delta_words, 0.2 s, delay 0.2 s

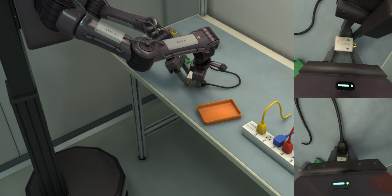R 160 1039 1369, -2 95 32, -35 29 -89, 32. L 114 1041 1401, 51 84 -20, -36 0 -93, 49. Camera 1060, -4 63 77, 100 6 0

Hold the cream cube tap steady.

R right 2 near 1 tipaway 0 close 32 L left 2 away 1 tipaway 0 close 10
